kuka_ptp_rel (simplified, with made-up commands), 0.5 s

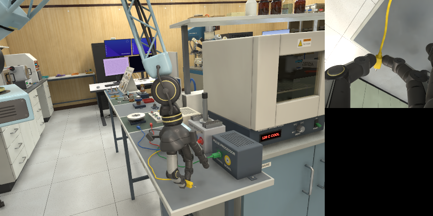R joints 34 47 -7 119 1 7 -60, 489 -400 920, 4 -15 -99, 94 34 -2, 9, tips 0 -17 175, 30 97 175, 0 15 177, -30 101 174. Torso joints 680. Camera 99 -828 1308, 59 76 -27, 78 -62 -8

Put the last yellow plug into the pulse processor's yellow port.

PTP_REL {A1 2.56, A2 -1.20, A3 5.37, A4 -2.76, A5 -8.22, A6 2.41, A7 -9.76}
GRIP(0.0)
SET_thumb({thumb_x 0.0, thumb_y 12.0, thumb_z -7.9})
SET_index({index_x 0.0, index_y -3.6, index_z 1.3})
SET_middle({middle_x 0.0, middle_y -16.1, middle_z -13.9})
SET_ring({ring_x 0.0, ring_y -4.4, ring_z 1.5})
